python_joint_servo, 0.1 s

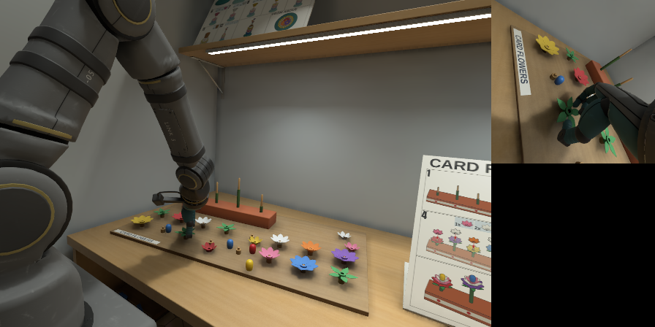R joints 6 19 12 129 82 19 -118, 433 114 21, 0 0 -100, 70 71 0, 17, tips 14 18 90, 14 59 92, 5 36 62. Torso joints 497. Base. Camera -11 -340 314, 83 54 -16, 55 -83 5
arm.servo_j([0.107, 0.332, 0.212, 2.259, 1.435, 0.336, -2.053])
arm.gripper.move(0.017)
arm.move_thumb(0.014, 0.018, 0.090)
arm.move_index(0.014, 0.059, 0.092)
arm.move_middle(0.005, 0.036, 0.062)
torso.move(0.497)
base.move(0.000, 0.000, 0.000)

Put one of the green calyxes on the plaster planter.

arm.gripper.move(0.013)
arm.move_thumb(0.014, 0.020, 0.090)
arm.move_index(0.014, 0.054, 0.092)
